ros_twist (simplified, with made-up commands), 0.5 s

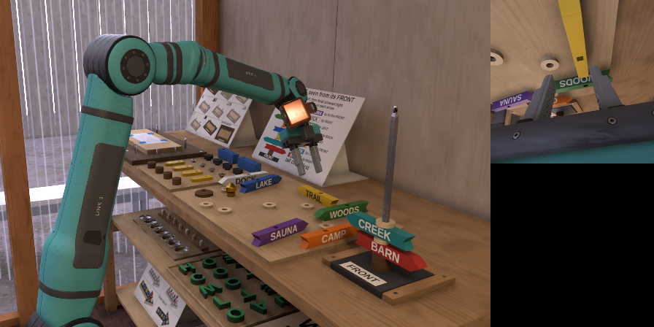R 744 -40 915, -8 -50 -86, 99 -16 0, 46. Camera -241 -982 1288, 61 75 -26, 78 -62 1

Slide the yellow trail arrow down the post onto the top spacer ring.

twist: {linear: {x: 0.015, y: 0.019, z: -0.037}, angular: {x: 0.00, y: 0.00, z: 0.00}}
gripper: {position: 0.046}
